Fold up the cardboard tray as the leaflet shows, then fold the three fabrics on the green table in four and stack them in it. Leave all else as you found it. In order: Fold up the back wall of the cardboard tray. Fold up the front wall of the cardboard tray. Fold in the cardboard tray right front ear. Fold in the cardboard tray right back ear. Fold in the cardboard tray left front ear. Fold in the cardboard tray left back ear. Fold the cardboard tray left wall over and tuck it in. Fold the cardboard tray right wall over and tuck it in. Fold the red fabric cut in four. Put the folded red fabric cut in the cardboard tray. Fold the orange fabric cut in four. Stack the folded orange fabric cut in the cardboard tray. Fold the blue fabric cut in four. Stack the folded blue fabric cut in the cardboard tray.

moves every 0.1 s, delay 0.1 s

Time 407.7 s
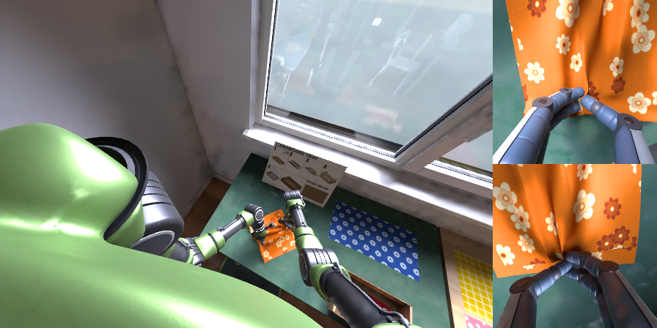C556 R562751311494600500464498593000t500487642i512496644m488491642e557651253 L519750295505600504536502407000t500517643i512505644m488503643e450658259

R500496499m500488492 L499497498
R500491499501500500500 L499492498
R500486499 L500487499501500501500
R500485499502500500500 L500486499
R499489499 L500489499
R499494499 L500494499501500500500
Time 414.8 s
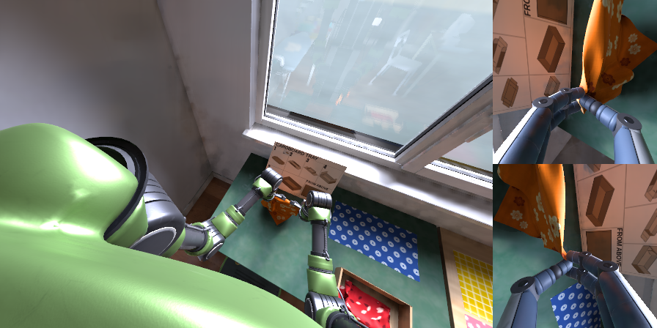C556 R577712323521585549541447574000t500488642i512496645m488491642e557659224 L538712345530585544459553426000t500516642i512506644m488503643e466658274

R499514501498497507500
R499515501498496508500
R499515501498496509500
R499516501498497509500
R497516501498497509500
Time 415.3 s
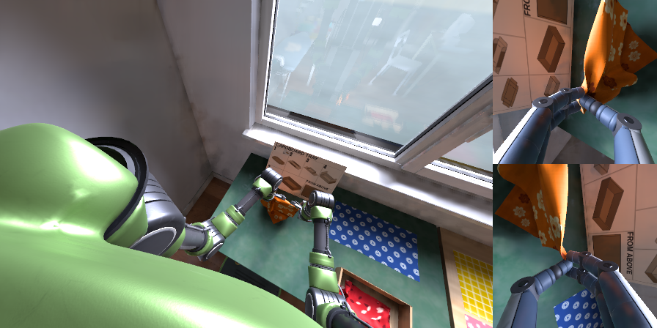C556 R576718323510588547543454577000t500488642i512496645m488491642e559658227 L538712345530585544459553426000t500516642i512506644m488503643e466658273

R496516502497497508500
R495517502497497509500
R495516503497497509500
R495516502497498509500
R495515502497498508500
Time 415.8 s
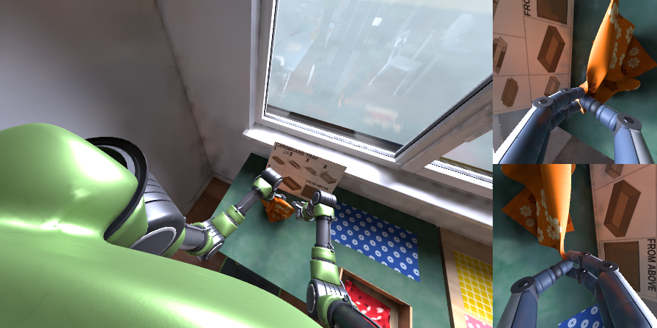C556 R574725324497590543545463581000t500488642i512496645m488491642e561657233 L538712345530585544459553426000t500516642i512506644m488503643e466658273

R496511501498498506500
hold
hold
hold
hold
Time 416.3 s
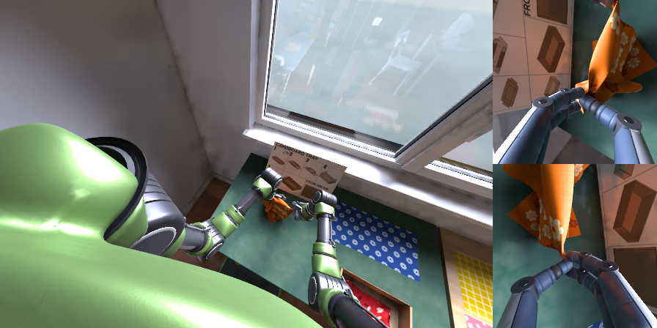C556 R573729325490591541546468583000t500488642i512496645m488491642e562657235 L538712345530585544459553426000t500516642i512506644m488503643e466658273

hold
hold
hold
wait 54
R497503500500500502500
R495507502499499505500
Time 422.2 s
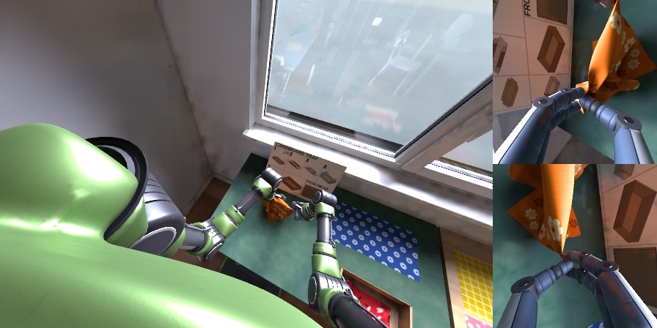C556 R573729325490591541546468583000t500488641i512497645m488491642e562657235 L538712345530585544459553426000t500516642i512506644m488503643e466658273

R493511503499499507500
R493513503499499507500
R492513503499498507500
R492512503499498507500
R493510502498499507500
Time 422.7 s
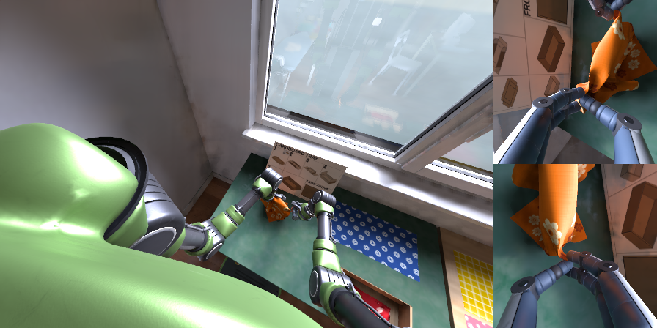C556 R570734326480590539547474584000t500488641i512497645m488491642e564655240 L538712345530585544459553426000t500516642i512506644m488503643e466658273

R494509502499499506500
R495508501499499505500
R495508502499499504500
hold
hold
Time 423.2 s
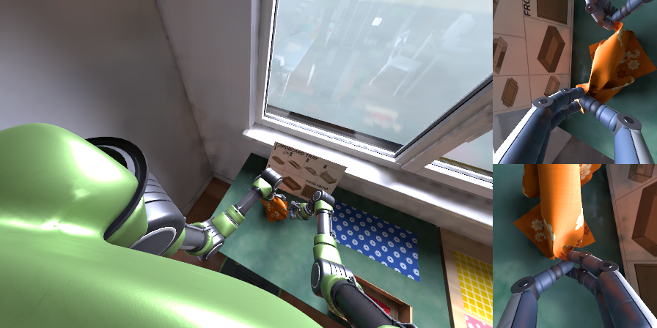C556 R567738327473589537548479585000t500488641i512497645m488491642e566654245 L538712345530585544459553426000t500516642i512506644m488503643e466658273

hold
hold
hold
hold
hold
hold
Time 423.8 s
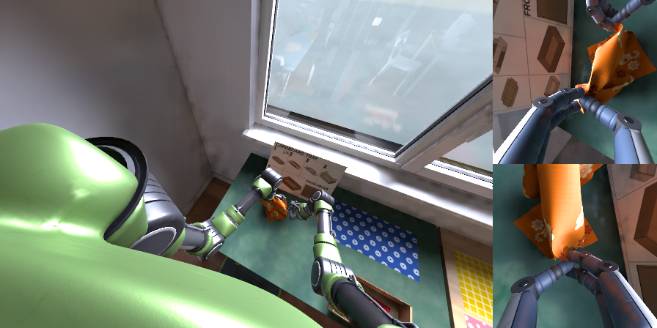C556 R567738327473589537548479585000t500489641i512497645m488491642e566654245 L538712345530585544459553426000t500516642i512506644m488503643e466658273

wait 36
Rt500519490
hold
hold
hold
hold
hold
hold
hold
hold
Rt500518491i500482489m500489493
Rt500509496i500495495m500501499
Rt500495502i500515500m500516502
Rt500487504i500525501m500530504
Rt500484505i500525501
Rt500488503m500521503
Rt500495501i500508501
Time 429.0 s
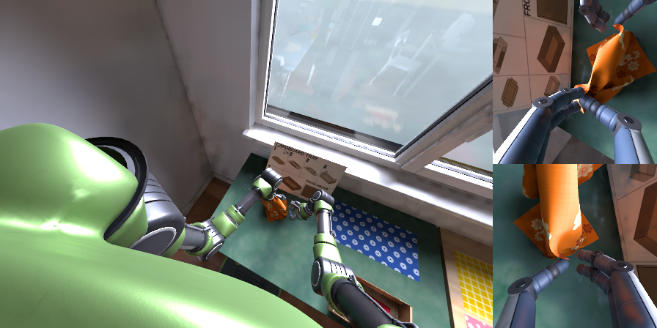C556 R567738327473589537548479585028t500476645i512521646m488520646e566654245 L538712345530585544459553426000t500516642i512506644m488503643e466658273

Rt500499500
R500498498500500499500 L498502499499500500500
R502493494501501496500 L493508501497500501500
R504487490501501493500 L489514503496500502500
R506484486502502492500 L485518504495500503500
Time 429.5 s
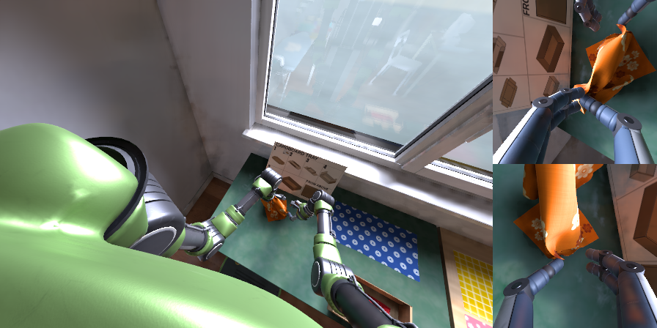C556 R568737327475589537548478585033t500474645i512524647m488524647e565655242 L537713345530586542458551425000t500516642i512506644m488503643e466658274

R505484486501504492500 L484520504494501503500
R501488487499510493500 L484521504494500504500
R496492490496515495500 L484521504494500504500
R492495491495520496500 L485522504494500504500
R491496492494521497500 L485524503493500505500
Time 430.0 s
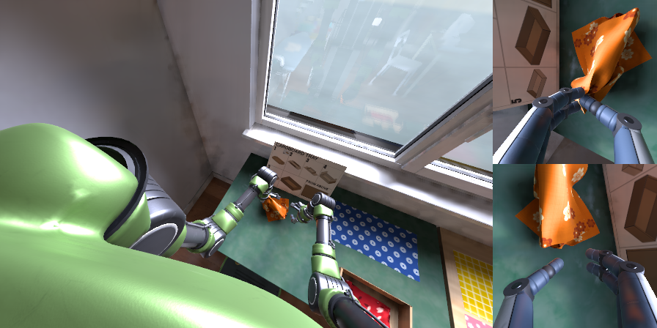C556 R569732322489592538555474579033t500475645i512524647m488524647e561657233 L530722347526590535456543421000t500516642i512506644m488503643e467658277

R490496491495522497500 L486526502493500505500
R491496492495522497500 L485526502493500505500
R491496491495522497500 L486526502493499505500
R491496492495522497500 L486525501493499505500
R491496492495522497500 L488523501493500505500
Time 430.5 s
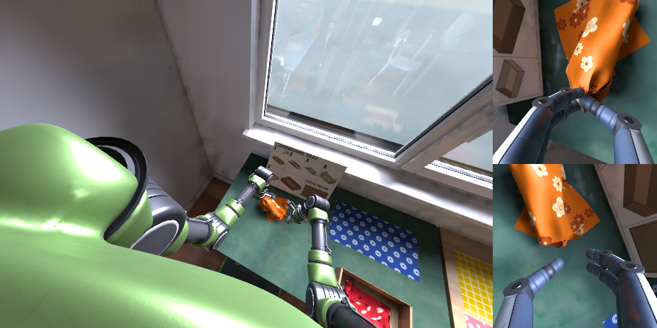C556 R566731319505595532577476560033t500475645i512524647m488524647e559658228 L524733348519595525453531417000t500516642i512506644m488503643e470656282

R491497492494522497500 L490520500494500504500
R491496492494521497500 L492518499495500503500
R491496492495521497500 L494516499496500503500
R491496492495521497500 L496510499497500502500
R491497492495522498500
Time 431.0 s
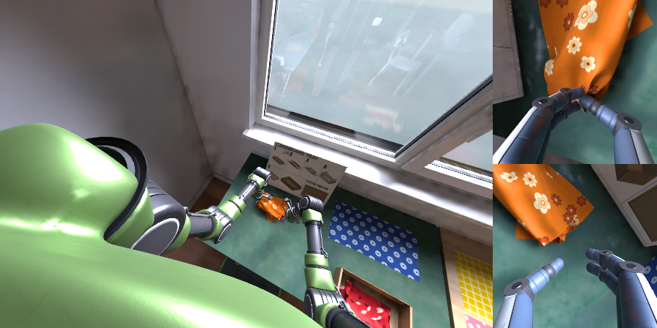C556 R562729315517596520591476535033t500475645i512524647m488524647e557658225 L521742348514597517452522415000t500516642i512505644m488503643e474655287

R492499494496522501500
R492501496498522503500
R492502497499521505500
R492502498499521505500
R492502498499521505500
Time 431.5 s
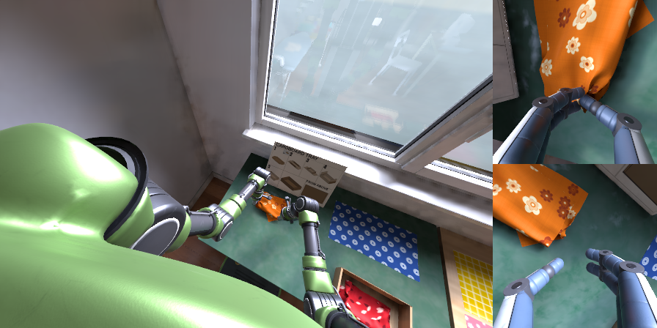C556 R559730313519598509598480503033t500474645i512524647m488524647e557658224 L520742348513598516452521415000t500516642i512505644m488503643e474655288

R492502498499522505500
R492503498499522505500
R492503498499521505500
R492503498500521505500
R492502498500521505500
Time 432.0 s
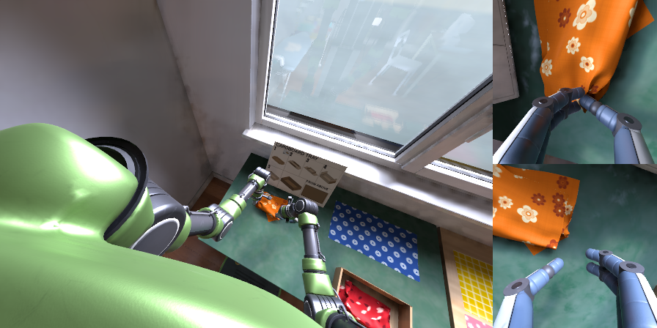C556 R556731313514599502596486475033t500475645i512524647m488524647e557659222 L520742348513598516452521415000t500516642i512505644m488503643e474655288

R492502498500522505500
R492502498499522506500
R492503497499521506500
R493503497499519505500
R495502498500513503500
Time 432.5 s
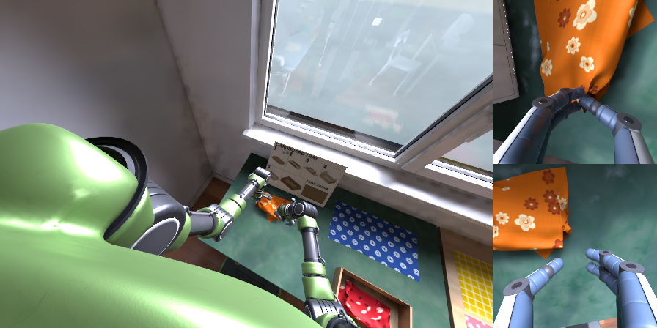C556 R552732312506600497585493447033t500475645i512524647m488524647e556659219 L520742348513598516452521415000t500516642i512505644m488503643e474655288

hold
hold
R500499499
hold
hold
hold
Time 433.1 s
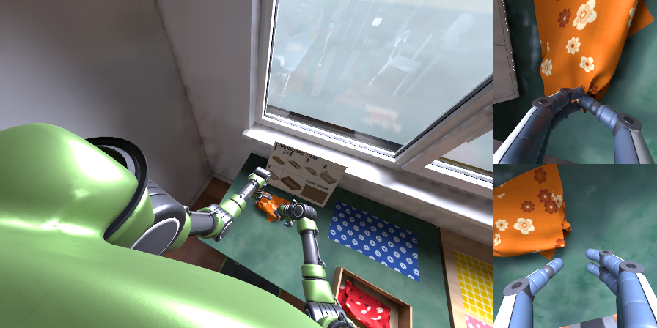C556 R551732312504600497580495440033t500475645i512524647m488524647e556659218 L520742348513598516452521415000t500516642i512505644m488503643e474655288

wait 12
R498500499500501500500 L499500499500499500500
R491504497500506500500 L499499499500496500500
R483508494500511500500 L499499499500492501500
R477511492501516501500 L499499500499489501500
R474511491501517501500 L499499500499487501500
R474512491501518501500 L499499500499486501500
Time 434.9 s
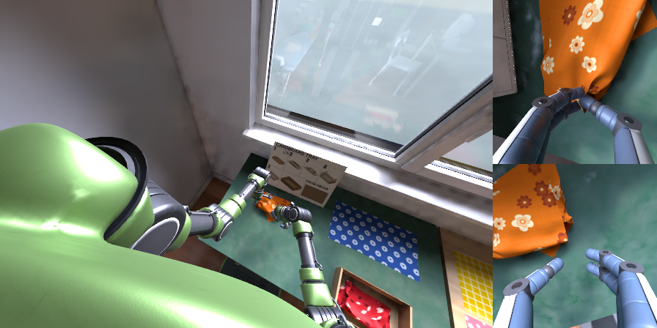C556 R545736310503600497570495428033t500475645i512524647m488524647e556659215 L520742348510598517462520410000t500516642i512505644m488503643e474655288

R474512492501517501500 L499499500499486501500
R476515496502515501500 L499499500499487501500
R479518499502512501500 L499499500500487501500
R480521502502510501500 L498499500500487501500
R483521504501509501500 L498499500500486501500
